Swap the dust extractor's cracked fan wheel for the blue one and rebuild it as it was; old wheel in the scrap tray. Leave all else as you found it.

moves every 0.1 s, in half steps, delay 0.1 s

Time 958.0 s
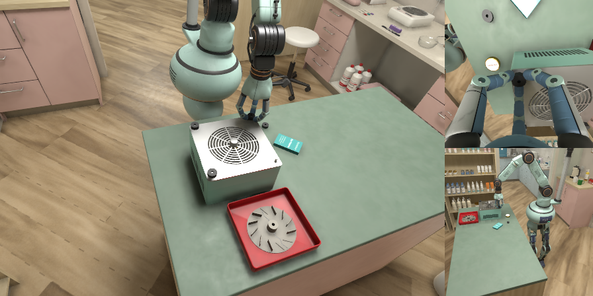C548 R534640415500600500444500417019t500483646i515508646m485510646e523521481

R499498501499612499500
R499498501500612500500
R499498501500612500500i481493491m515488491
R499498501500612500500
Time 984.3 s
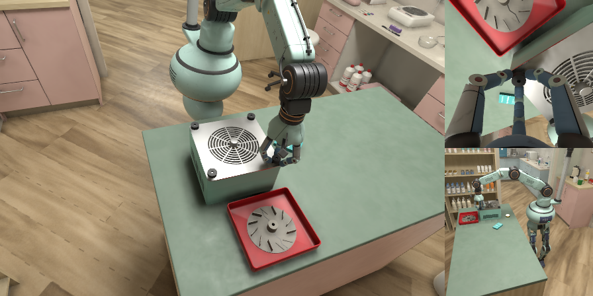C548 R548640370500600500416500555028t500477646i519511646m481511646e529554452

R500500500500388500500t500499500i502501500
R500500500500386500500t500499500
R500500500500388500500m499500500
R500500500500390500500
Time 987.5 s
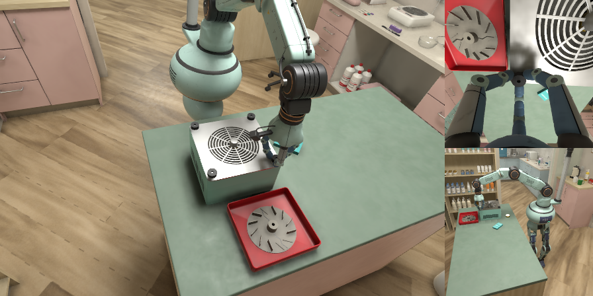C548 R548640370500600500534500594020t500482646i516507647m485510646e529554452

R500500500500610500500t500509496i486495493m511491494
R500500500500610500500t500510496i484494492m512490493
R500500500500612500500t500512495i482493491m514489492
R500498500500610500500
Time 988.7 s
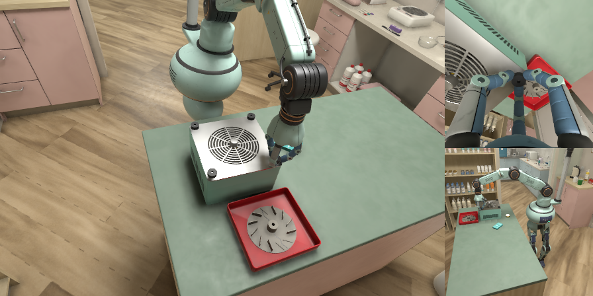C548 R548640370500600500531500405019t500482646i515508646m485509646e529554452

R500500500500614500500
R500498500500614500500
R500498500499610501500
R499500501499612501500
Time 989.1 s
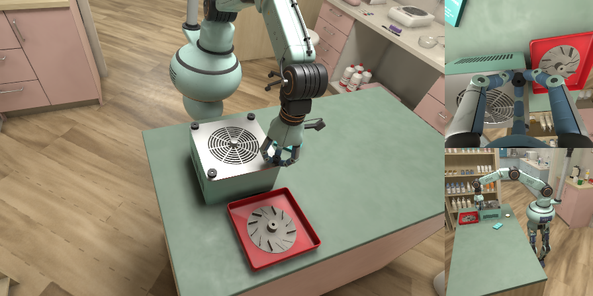C548 R548640370500600500450500413019t500482646i515508646m485509646e529555452

R499500501499612499500
R500498500499614499500
R500498500500612500500
R500500500500614500500
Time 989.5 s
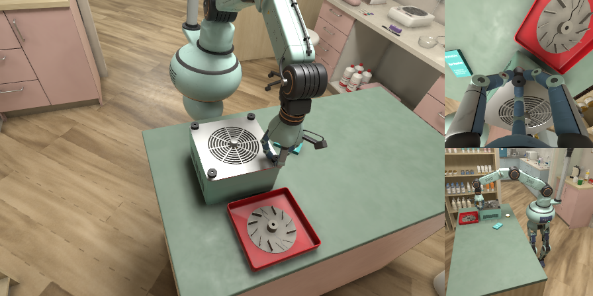C548 R548640370500600500401500490019t500482646i515508646m485509646e529555452

R499500501500610500500
R499498501500610500500
R501498501500612500500t500509496i487496494m511491494
R501498501499612501500t500503499i495499498m504497498
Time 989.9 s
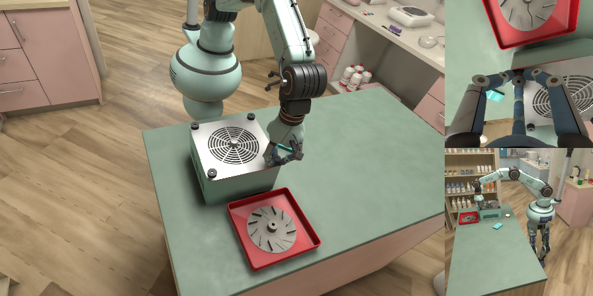C548 R548640370500600500419500559019t500482646i515508646m485509646e529554452

R501500501499594501500t500499500i501500500m499501500
R501500501500520500500t500497500i503502500m497502500
R500500500500436500500t500495500i504503500m495502500
R500500500500396500500
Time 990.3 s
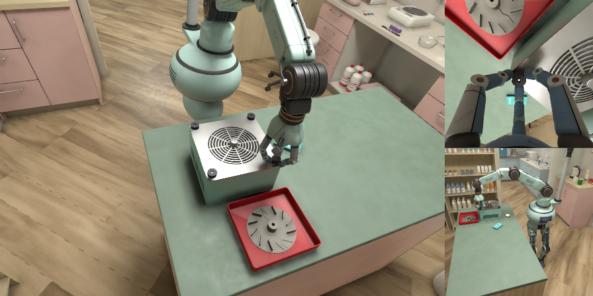C548 R548640370500600500430500571026t500479647i518510647m482511646e529554452

R500500500500388500500
R500500500500390500500i502501500
R500500500500388500500t500499500i501501500
R500500500501390501500
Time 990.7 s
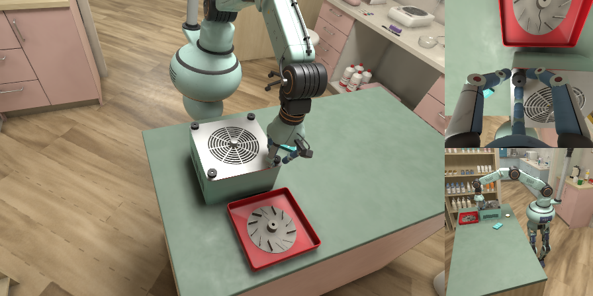C548 R548640370500600500400500495031t500476647i521512647m479512646e529554452

R500500500501390501500
R500500500500386500500
R500500500500388500500
R500500500500390500500
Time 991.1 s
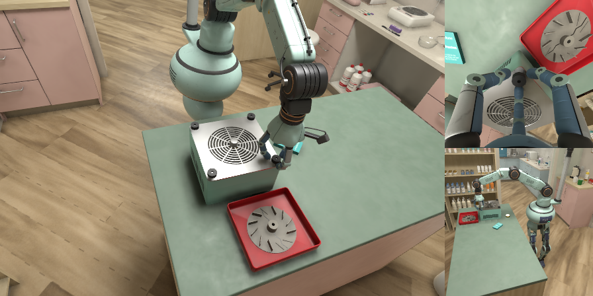C548 R548640370500600500444500417032t500476647i521512647m479512646e529554452

R500500500500388500500
R500500500500386500500
R500500500501390501500
R500500500501388501500
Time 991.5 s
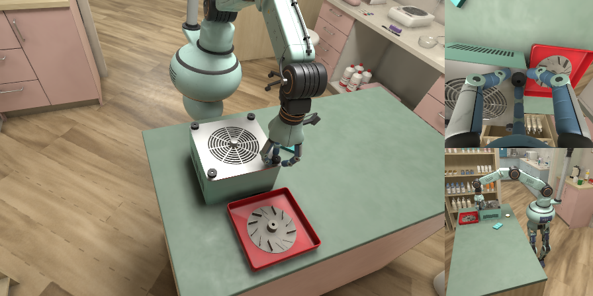C548 R548640370500600500514500401032t500476647i521512647m479512646e529554452

R500500500500386500500
R500500500500388500500
R500500500501388501500t500505500i496498500m504498500
R500500500501386501500
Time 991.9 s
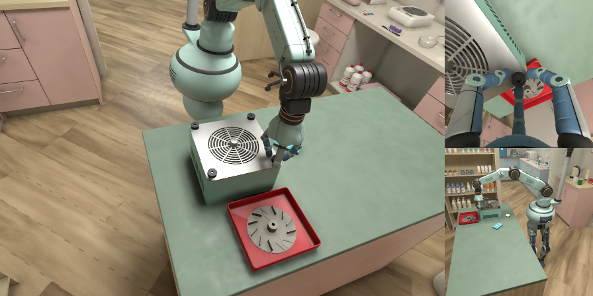C548 R548640370500600500583500445031t500477647i521512647m480512646e529554452

R500500500500396500500t500505500i496498500m504498500
R500500500500434500500t500505500i495497500m504498500
R500500500500478500500t500501500m504497500
Ri495497500m500499500
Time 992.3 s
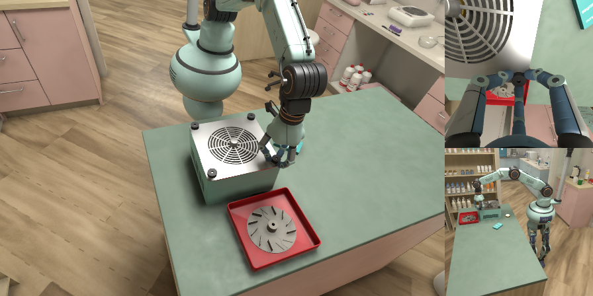C548 R548640370500600500600500491022t500481647i516509647m483510647e529554452

Rt500505498i496497498m504498498
R500500500500508500500t500510495i490494494m511495494
R499500499500546500500t500515493i485491490m517491491
R500500497500588500500t500511496i489494494m512494494
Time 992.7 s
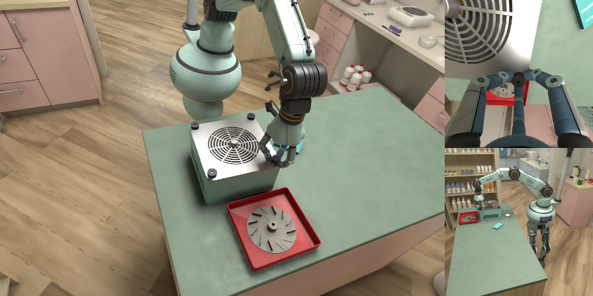C548 R548640370500600500595500468019t500482646i516507646m485510646e529554452

R501498499500608500500t500509496m510492494
R500498500500612500500t500510496i486496493m511491494
R500500500500612500500t500512495i484495492m512490493
R500500500500610500500t500513494i482494491m514489492
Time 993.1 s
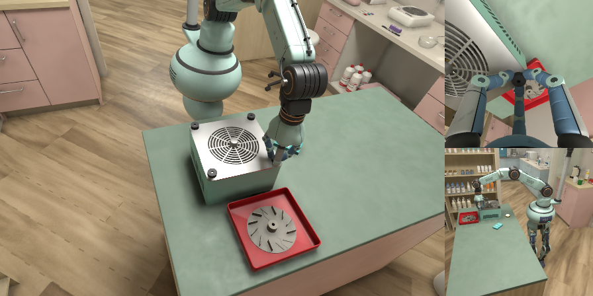C548 R548640370500600500550500414019t500482647i516507646m485510646e529555452

R500498500499614499500
R500500500499612499500m514489491
R500500500500612500500
R500498500500612500500
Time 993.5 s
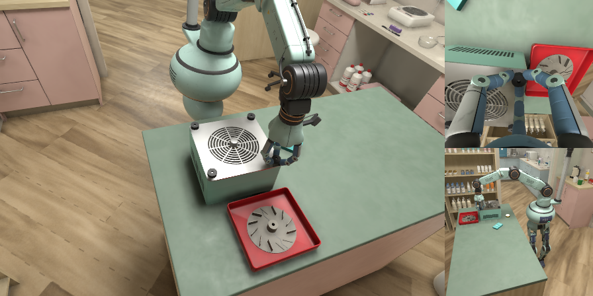C548 R548640370500600500469500405019t500483646i515508646m485510646e529554452

R500498500500610500500
R500498500500612500500
R500498500500612500500
R499498501499612501500
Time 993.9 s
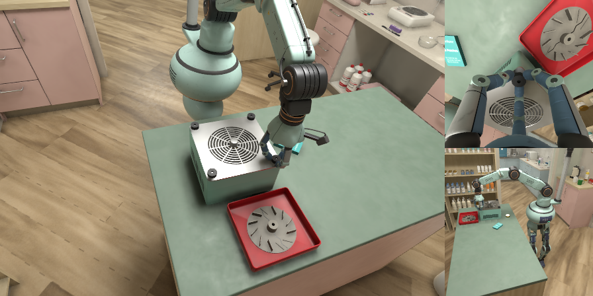C548 R548640370500600500405500469019t500483646i515508646m485510646e529555452

R499498501499612501500
R500498500500612500500i482495491m514488491
R500498500499610499500
R499498501499612499500
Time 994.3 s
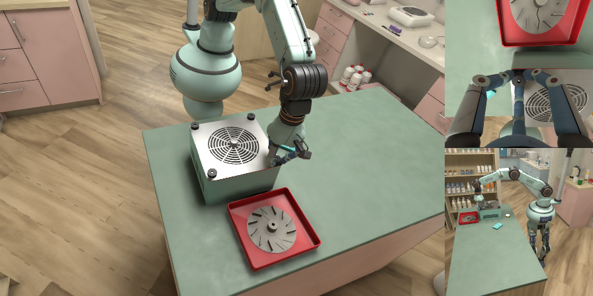C548 R548640370500600500413500549019t500483646i515508646m485509646e529554452

R500498503500610500500
R501498501500604500500
R501498501500566500500
hold
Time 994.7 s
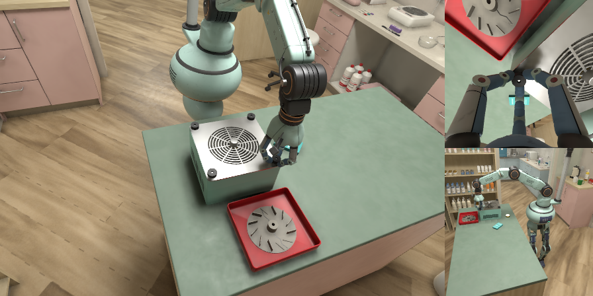C548 R548640370500600500456500590019t500483646i516506646m486511646e529554452

Ri480498490m512485491
hold
Rt500509496i486496494m509488494
R500498500500502500500t500503499i494499498m503496498
Rt500499500i501500500m499501500
Rt500497500i502502500m497502500
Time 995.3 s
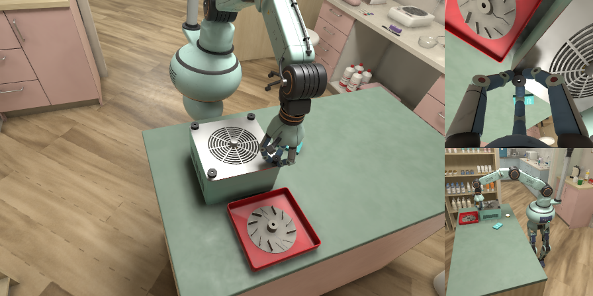C548 R548640370500600500456500590021t500482647i518506647m486512646e529554452

Rt500495500i504503500m495502500
Rt500485500i512510500m486506500
Rt500487500i511510500m488504501
Ri508507500
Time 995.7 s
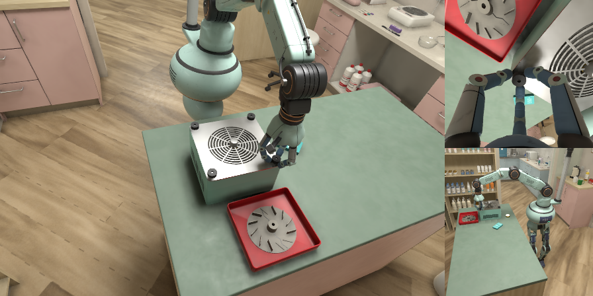C548 R548640370500600500457500590038t500473647i524511647m478515646e529554452

Ri502503500
hold
R500498500
R500488500
R500476500
